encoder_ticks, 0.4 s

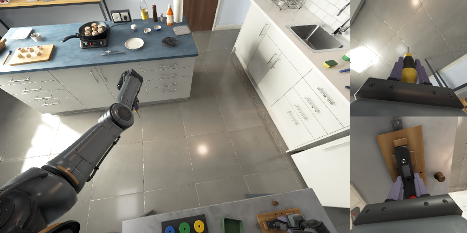R joints 9 8 40 64 -2 -77 15, 377 -540 42, 0 0 -100, 81 59 0, 31. L joints 57 10 52 29 75 -51 52, 541 513 193, -2 -2 -100, -30 -95 2, 30. Torso joints 696. Base. Camera 218 31 962, 44 24 -87, 48 -88 0
2154,2144,2508,2776,2028,1174,2213,31,2698,2162,2642,2379,2906,1462,2635,30,696,0,0,2048

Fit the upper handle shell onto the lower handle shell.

2156,2146,2508,2765,2027,1182,2213,46,2698,2162,2642,2379,2907,1462,2634,0,696,0,0,2048
